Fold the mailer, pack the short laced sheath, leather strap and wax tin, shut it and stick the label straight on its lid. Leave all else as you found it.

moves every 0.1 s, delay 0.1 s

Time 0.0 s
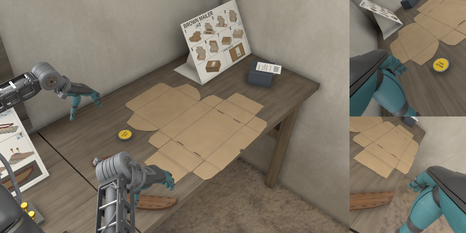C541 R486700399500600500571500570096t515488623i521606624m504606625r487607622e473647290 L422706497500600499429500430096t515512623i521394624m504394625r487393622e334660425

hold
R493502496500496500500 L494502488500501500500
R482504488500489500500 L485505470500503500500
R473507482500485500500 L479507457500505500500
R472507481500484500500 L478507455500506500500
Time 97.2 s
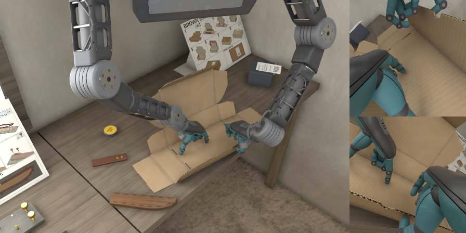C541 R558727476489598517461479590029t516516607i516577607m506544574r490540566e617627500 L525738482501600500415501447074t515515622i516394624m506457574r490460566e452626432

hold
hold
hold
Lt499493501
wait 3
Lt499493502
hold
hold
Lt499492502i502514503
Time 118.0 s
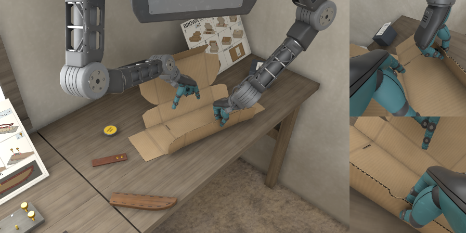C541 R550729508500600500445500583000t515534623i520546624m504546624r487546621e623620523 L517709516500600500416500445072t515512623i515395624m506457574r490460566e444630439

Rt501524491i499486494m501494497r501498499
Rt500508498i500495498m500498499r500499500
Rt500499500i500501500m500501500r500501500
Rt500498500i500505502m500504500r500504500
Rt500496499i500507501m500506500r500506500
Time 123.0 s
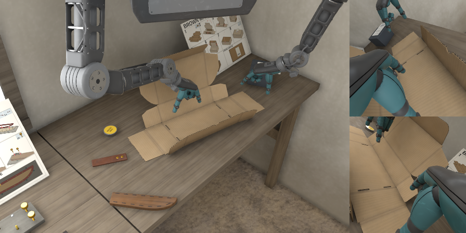C541 R591713546480598507407479531070t515489623i515604624m506544581r490540575e643584535 L518713515500600500415500447072t515512623i515395624m506457574r490460566e443631441

Rm500500495r500500495
Rr500501496
hold
hold
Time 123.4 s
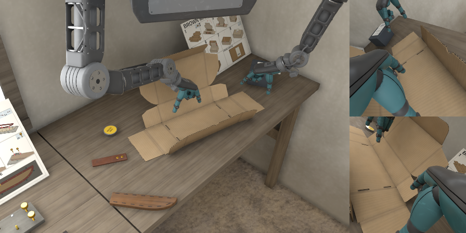C541 R590713546480598507407479531072t515488623i515606623m506543574r490540566e643584535 L518713515500600500415500447072t515512623i515395624m506457574r490460566e443631441

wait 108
R500501500
R499502501501500499500
R498502502501501498500
R498503503502502498500
R499504504502503497500e501503495
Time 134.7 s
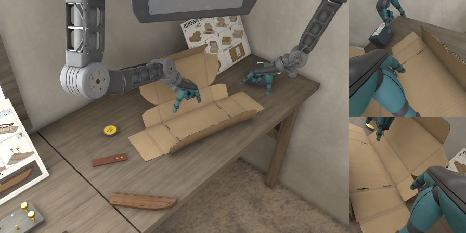C541 R590713547481598508407480531072t515488623i515605623m506543574r490540566e643585535 L518713515500600500415500447072t515512623i515395624m506457574r490460566e443631441

R499505504502503496500e502504492
R499505504502504496500e501504494
R499506504502504495500e501505493
R499507504502504495500e501505492
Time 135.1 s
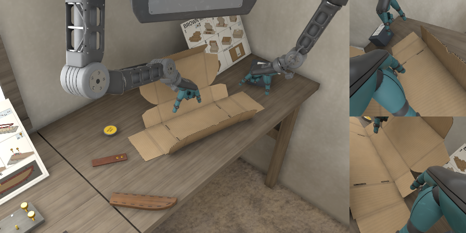C541 R590715549487598511408484535072t515488623i515605623m506543574r490540566e643586532 L518713515500600500415500447072t515512623i515395624m506457574r490460566e443631441

R501507502502504494500e502505490
R501506501501504493500e502504491
R502506499499503493500e502504490
R503506498498503494500e502504489
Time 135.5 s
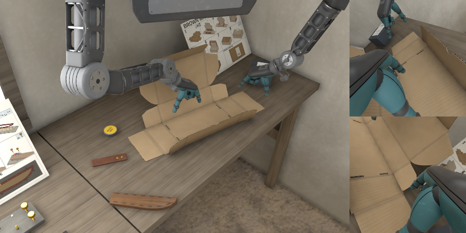C541 R590718550497599514409491541072t515488623i515605624m506543574r490540566e644588529 L518713515500600500415500447072t515512623i515395624m506457574r490460566e443631441

R503505496498503494500e502504489
R503504494497502494500e503502487
R503503492496501495500e503502486
R504501491495501495500e503501487
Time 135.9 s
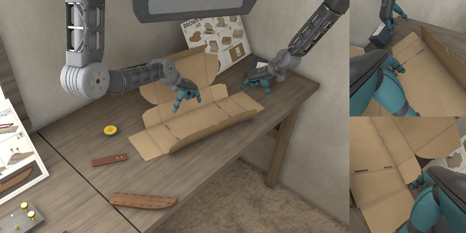C541 R592721548506599510410501544072t515488623i515605624m506543574r490540566e645590524 L518713515500600500415500447072t515512623i515395624m506457574r490460566e443631441

R503499491494501497500e503500488
R502497490494500498500e504498486
R502496490494499499500e504498486
R500494490495498501500e504497486
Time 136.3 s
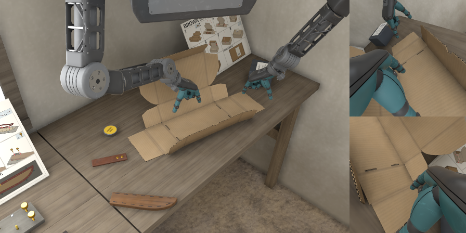C541 R594721544512599502411510545072t515488623i515605624m506543574r490540566e646590518 L518713515500600500415500447072t515512623i515395624m506457574r490460566e443631441

R499491493496497503500e503495487
R499489494496497504500e503495489
R498488496497497505500
R498487497498497505500
